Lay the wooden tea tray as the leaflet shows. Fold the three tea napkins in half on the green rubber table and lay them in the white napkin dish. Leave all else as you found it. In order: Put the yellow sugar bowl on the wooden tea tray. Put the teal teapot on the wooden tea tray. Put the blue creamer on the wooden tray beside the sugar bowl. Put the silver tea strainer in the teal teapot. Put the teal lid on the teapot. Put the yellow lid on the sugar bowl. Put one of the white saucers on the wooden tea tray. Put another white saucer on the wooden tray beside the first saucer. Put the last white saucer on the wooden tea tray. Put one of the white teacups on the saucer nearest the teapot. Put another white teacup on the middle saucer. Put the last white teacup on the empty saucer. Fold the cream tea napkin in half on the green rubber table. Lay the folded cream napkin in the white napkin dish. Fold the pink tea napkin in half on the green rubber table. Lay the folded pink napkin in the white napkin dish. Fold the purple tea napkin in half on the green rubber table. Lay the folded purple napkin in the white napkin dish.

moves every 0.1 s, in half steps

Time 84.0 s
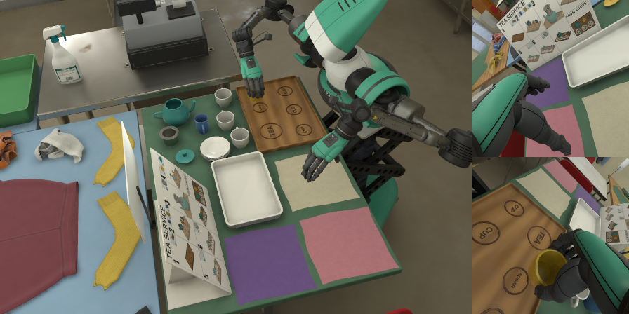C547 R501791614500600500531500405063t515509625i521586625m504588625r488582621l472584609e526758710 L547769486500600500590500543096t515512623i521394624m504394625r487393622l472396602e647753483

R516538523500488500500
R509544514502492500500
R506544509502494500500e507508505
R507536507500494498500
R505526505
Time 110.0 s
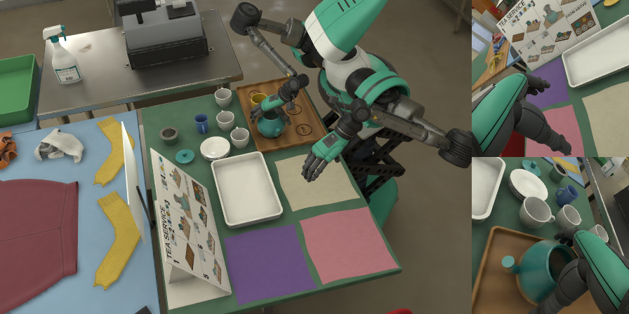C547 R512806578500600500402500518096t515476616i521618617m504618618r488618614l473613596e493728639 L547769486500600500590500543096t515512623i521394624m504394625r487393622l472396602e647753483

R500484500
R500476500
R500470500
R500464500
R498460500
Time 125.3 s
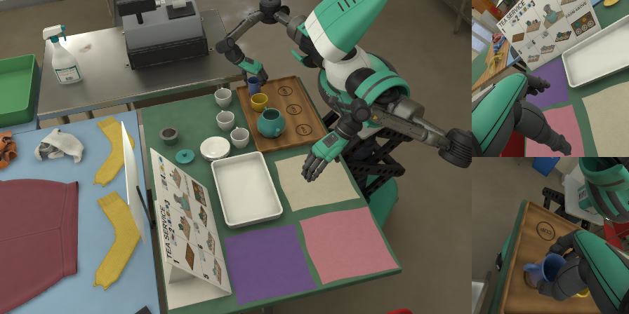C547 R498804641500600500600500493042t515516625i520572625m505575625r488569621l473570609e519759706 L547769486500600500590500543096t515512623i521394624m504394625r487393622l472396602e647753483

R500506500
R500506500
R500508500
R502508500
R502508500
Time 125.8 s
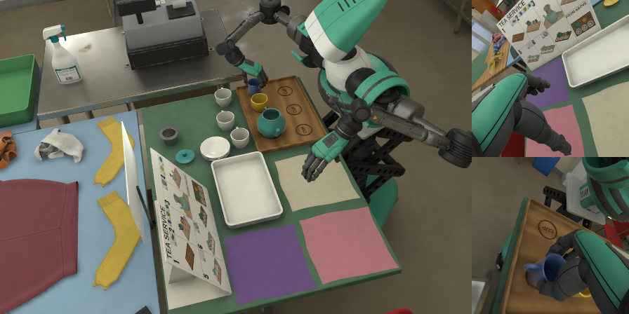C547 R498806641500600500600500493042t515517625i520572625m505575626r488569621l473570609e519759706 L547769486500600500590500543096t515512623i521394624m504394625r487393622l472396602e647753483

R500506500
R500498500
hold
hold
hold
hold
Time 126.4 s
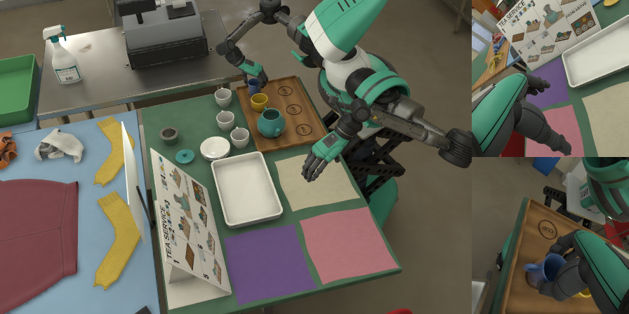C547 R498806641500600500600500493042t515516625i520572625m505575626r488569622l473570609e519759706 L547769486500600500590500543096t515512623i521394624m504394625r487393622l472396602e647753483

hold
R500500500t500514498i500493499m500495499
Rt500505500i500498500m500498500r500499500
Rt500499500i500501500m500501500r500501500l500501500
Rt500499500i500501500m500501500r500502500l500502500
Rt500498500i500502500m500502500r500503500l500503500
Rt500498500i500502500m500502500r500503500l500503500
Rt500495500i500507500m500506500r500507500l500507500
Rt500491500i500512500m500510500r500514500l500517500
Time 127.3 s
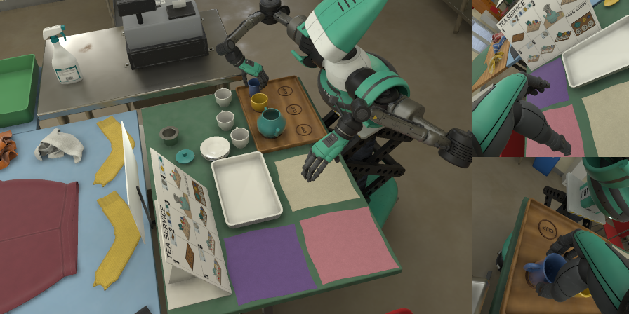C547 R498806641500600500600500493052t515512625i520578625m504580626r488575622l473576609e519759706 L547769486500600500590500543096t515512623i521394624m504394625r487393622l472396602e647753483

Rt500491500i501513500m500511500r500514500l500517500
Rr500512500
Rl500504499
hold
Ri500501500
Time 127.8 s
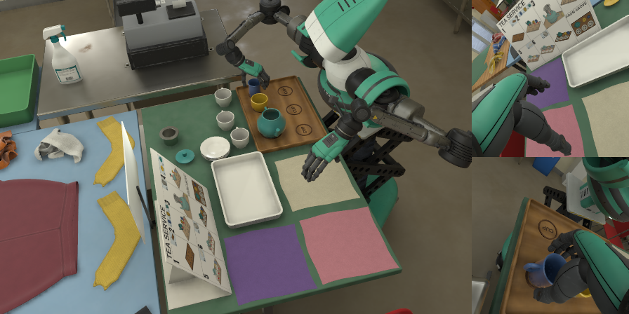C547 R498806641500600500600500493070t515504625i521589625m504590626r487589622l472591609e519759706 L547769486500600500590500543096t515512623i521394624m504394625r487393622l472396602e647753483

hold
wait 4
R500490500
R500480500
R500470500
R500462500
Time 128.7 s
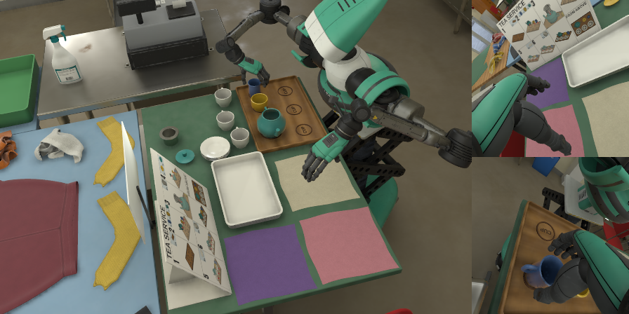C547 R498802641500600500600500493071t515504625i521589625m504590626r487590622l472592608e519759706 L547769486500600500590500543096t515512623i521394624m504394625r487393622l472396602e647753483

R500458500
R500458500
R502466500
R500476500
R500488500
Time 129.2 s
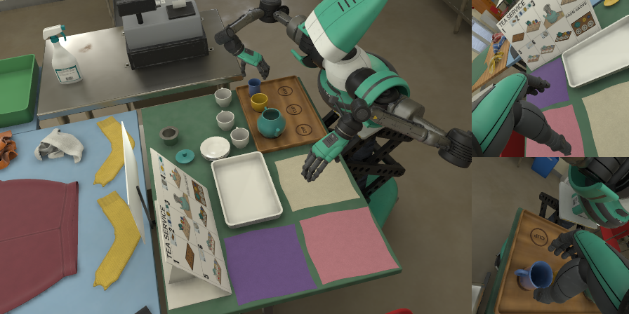C547 R498793641500600500600500493071t515504625i521589625m504590626r487590622l472592608e519758705 L547769486500600500590500543096t515512623i521394624m504394625r487393622l472396602e647753483

hold
hold
R493498495500506502500t500497500i500504500m500504500r500504500l500503499
R486494489500516500500t500491500i500510500m500509500r500510500l500508497
R477490481500526500500t500487499i500512500m500513499r500511500l500509496
